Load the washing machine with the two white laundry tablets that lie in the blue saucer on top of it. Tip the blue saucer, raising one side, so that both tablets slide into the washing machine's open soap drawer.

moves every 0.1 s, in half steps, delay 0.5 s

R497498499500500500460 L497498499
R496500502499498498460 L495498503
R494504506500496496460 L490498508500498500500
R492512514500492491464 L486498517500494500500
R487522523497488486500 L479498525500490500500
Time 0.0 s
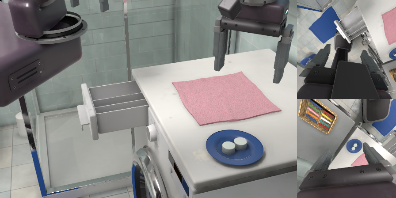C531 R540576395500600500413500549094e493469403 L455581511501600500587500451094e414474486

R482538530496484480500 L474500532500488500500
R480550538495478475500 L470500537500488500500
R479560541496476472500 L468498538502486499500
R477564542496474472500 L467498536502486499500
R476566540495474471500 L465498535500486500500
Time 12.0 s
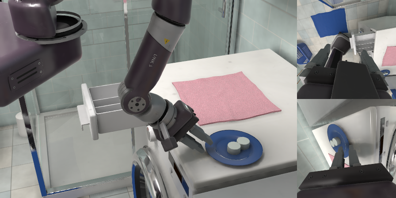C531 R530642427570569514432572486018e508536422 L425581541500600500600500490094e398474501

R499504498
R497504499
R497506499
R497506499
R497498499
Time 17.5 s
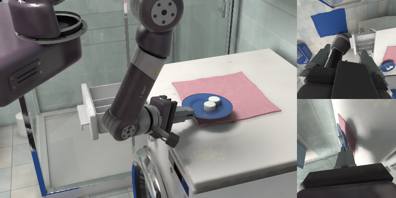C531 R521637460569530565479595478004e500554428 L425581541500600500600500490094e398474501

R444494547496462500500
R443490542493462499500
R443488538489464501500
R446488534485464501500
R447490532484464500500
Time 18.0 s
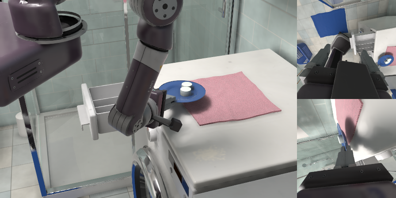C531 R508637475543531585488595472004e500553433 L425581541500600500600500490094e398474501

R446490527483466498500
R445490524482466496500
R445492521481466494500
R446494518480468493500
R450498516480468493500
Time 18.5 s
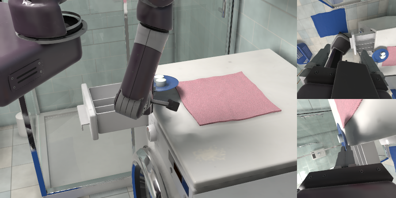C531 R494635486513542590498591458004e499544440 L425581541500600500600500490094e398474501

R457498517481468490500
R466498517480470488500
R477494517478474485500
R488490520477476483500
R498486522477476483500
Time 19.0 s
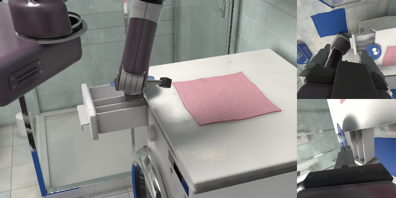C531 R481634491491558581517581444004e494533450 L425581541500600500600500490094e398474501

R505484525477476483500
R505484527479474482500
R505484527480474481500
R503482526480476481500
R497484524482478480500
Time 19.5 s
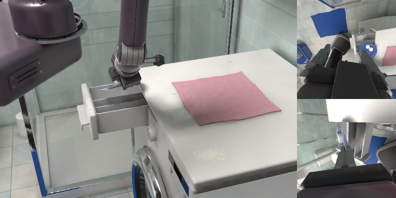C531 R476633496482575564541564436004e487520459 L425581542500600500600500490094e398474501

R495486521486480483500
R495486516490484485500
R495490512494490489500
R497494506497494495500
R498496501
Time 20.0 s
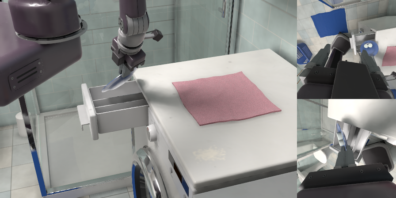C531 R477629504484589544565543437004e480510465 L425581542500600500600500490094e398474501

hold
hold
R497496499498498496500
R495494503496496493500
R490494510493492488500
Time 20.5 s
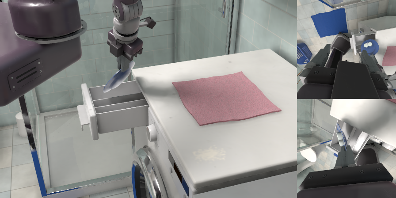C531 R476627507488592537574533441004e476507468 L425581542500600500600500490094e398474501

R484496513490488482500
R482498512489490481500
R480498513488492479500
R479496512488496479500
R479492512489498481500
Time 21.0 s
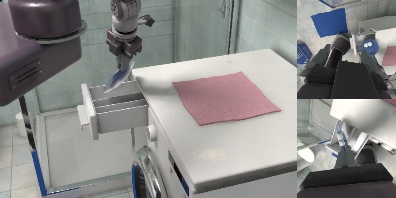C531 R475627508491594533577528442004e473506469 L425581541500600500600500490094e398474501

R478490510489500481500
R478490510489500481500
R479492512489500481500
R480494509489500481500
R483494507493500483500
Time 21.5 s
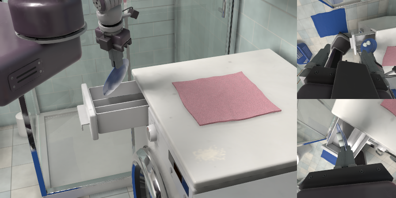C531 R470627511507597523583506445004e462506472 L425581542500600500600500490094e398474501

R490496503496500489500
R496496502
hold
hold
hold
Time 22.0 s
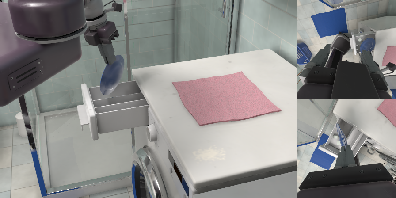C531 R465625514524596513583487445004e451508474 L425581542500600500600500490094e398474501

hold
hold
R500498496
hold
hold
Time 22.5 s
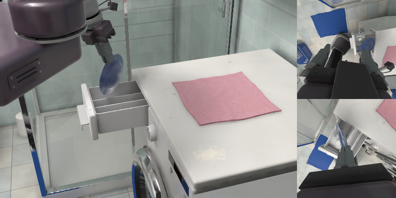C531 R464625515526596513582485445004e450508475 L425581542500600500600500490094e398474501

hold
Re503506496 Le503502501
Re501512486 Le501500502
R502498499500500500500e503516476 Le503500501
Re502520471 Le501498502
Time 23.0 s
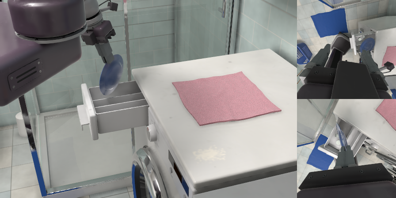C531 R464625514526596513582485445004e450508475 L425581542500600500600500490094e398474501

Re502522470 Le503500501
Re502522470 Le503500501
R501492497501502502500
R500484496502502504500
R502478492504506507500
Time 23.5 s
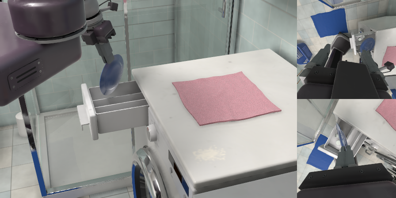C531 R465625514526596512582485445004e451511470 L425581542500600500600500490094e399474501

R506478490508512511500
R510482485511520517500
R514484481513524520500e527478478
R521486480513526520500
R523488480515526519500
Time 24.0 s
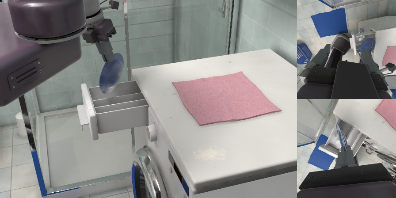C531 R465623514523596513582488443004e452511465 L425581542500600500600500490094e399474502

R530488479519528517500
R538488477518530515500
R548486471516532509500
R559486470515534503500
R563486465516536500500e530488476 Le500502500
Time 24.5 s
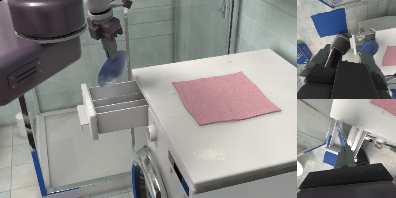C531 R469619510510597522568509428004e458505460 L425581542500600500600500490094e399473502

R564486463516536500500
R565492460515536499500
R562498459515536499500
R558502457515536499500
R556504456517534498500
